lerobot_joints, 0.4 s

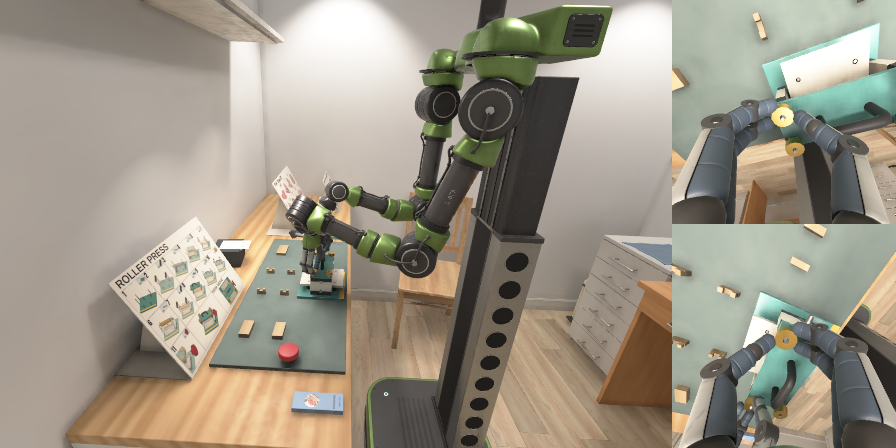R joints -11 -6 116 12 -71 162, 473 -124 969, 1 0 -100, -88 -48 -1, 19, tips 0 -18 145, 12 18 146, -12 18 146. L joints -19 10 97 42 -106 98, 473 13 969, 0 0 -100, -40 -92 0, 19, tips 0 19 145, 12 -16 146, -12 -18 146. Torso joints 750. Base. Camera 377 961 1510, 3 -93 -37, -100 -4 3
{"right_j1.pos": -11.1, "right_j2.pos": -6.1, "right_j3.pos": 115.5, "right_j4.pos": 11.7, "right_j5.pos": -70.6, "right_j6.pos": 162.5, "right_grip.pos": 15, "right_thumb_x.pos": 0.0, "right_thumb_y.pos": -18.0, "right_thumb_z.pos": 144.7, "right_index_x.pos": 11.5, "right_index_y.pos": 17.6, "right_index_z.pos": 146.5, "right_middle_x.pos": -11.5, "right_middle_y.pos": 17.8, "right_middle_z.pos": 146.1, "left_j1.pos": -18.7, "left_j2.pos": 10.1, "left_j3.pos": 97.0, "left_j4.pos": 41.8, "left_j5.pos": -105.9, "left_j6.pos": 97.6, "left_grip.pos": 15, "left_thumb_x.pos": 0.0, "left_thumb_y.pos": 18.9, "left_thumb_z.pos": 144.7, "left_index_x.pos": 11.5, "left_index_y.pos": -15.8, "left_index_z.pos": 145.6, "left_middle_x.pos": -11.5, "left_middle_y.pos": -17.8, "left_middle_z.pos": 146.2, "t1.pos": 749.6, "forward.pos": 0.0, "left.pos": 0.0, "turn_left.pos": 0.0}

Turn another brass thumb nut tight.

{"right_j1.pos": -5.0, "right_j2.pos": -1.2, "right_j3.pos": 110.8, "right_j4.pos": 35.0, "right_j5.pos": -89.0, "right_j6.pos": 122.5, "right_grip.pos": 19, "right_thumb_x.pos": 0.0, "right_thumb_y.pos": -20.2, "right_thumb_z.pos": 143.9, "right_index_x.pos": 11.5, "right_index_y.pos": 20.5, "right_index_z.pos": 145.7, "right_middle_x.pos": -11.5, "right_middle_y.pos": 20.0, "right_middle_z.pos": 145.2, "left_j1.pos": -20.4, "left_j2.pos": 3.4, "left_j3.pos": 105.7, "left_j4.pos": 31.3, "left_j5.pos": -83.4, "left_j6.pos": 130.5, "left_grip.pos": 18, "left_thumb_x.pos": 0.0, "left_thumb_y.pos": 20.1, "left_thumb_z.pos": 144.5, "left_index_x.pos": 11.5, "left_index_y.pos": -18.0, "left_index_z.pos": 145.6, "left_middle_x.pos": -11.5, "left_middle_y.pos": -20.5, "left_middle_z.pos": 146.2, "t1.pos": 749.7, "forward.pos": 0.1, "left.pos": 0.0, "turn_left.pos": 0.0}
